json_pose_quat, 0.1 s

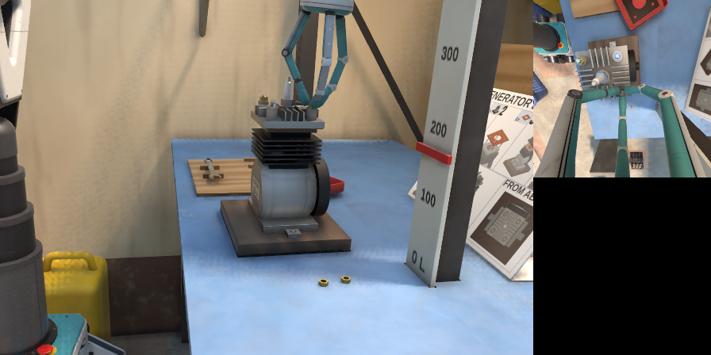R 626 -228 1011, -6 4 -100, 86 -51 -7, 10, tips 0 -12 199, 11 5 199, -9 6 199. Camera 443 -1052 1121, 13 95 -29, 99 -12 5
{"arm": {"position": [0.626, -0.228, 1.011], "rotation": [0.033, -0.869, -0.494, 0.014], "gripper": 0.010, "thumb": [0.000, -0.012, 0.199], "index": [0.011, 0.005, 0.199], "middle": [-0.009, 0.006, 0.199]}}

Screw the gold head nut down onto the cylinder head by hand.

{"arm": {"position": [0.626, -0.227, 1.011], "rotation": [0.026, -0.982, -0.183, 0.022], "gripper": 0.000, "thumb": [0.000, -0.003, 0.196], "index": [-0.002, 0.000, 0.194], "middle": [0.003, -0.003, 0.194]}}
